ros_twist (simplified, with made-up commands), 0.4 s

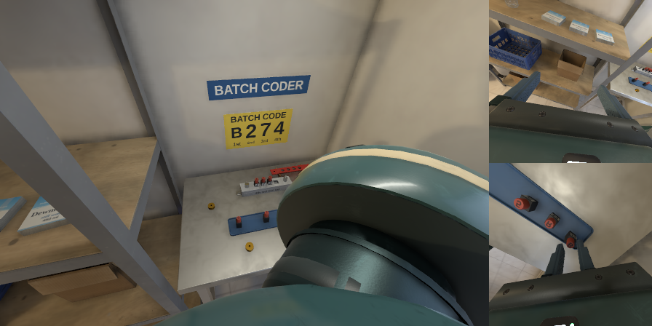R 114 -611 68, 0 0 -100, 22 -98 0, 25. L 283 373 352, 76 -41 -49, -47 -88 2, 110. Base. Head -49 39. Camera 86 -65 595, 51 -59 -63, -75 -66 0

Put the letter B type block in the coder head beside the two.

right_twist: {linear: {x: 0.001, y: 0.000, z: -0.039}, angular: {x: 0.00, y: 0.00, z: 0.00}}
right_gripper: {position: 0.025}
left_twist: {linear: {x: 0.000, y: 0.000, z: 0.000}, angular: {x: 0.00, y: 0.00, z: 0.00}}
left_gripper: {position: 0.110}
cmd_vel: {linear: {x: 0.000, y: 0.000}, angular: {z: 0.000}}
head: {pan: 0.00, tilt: 0.00}
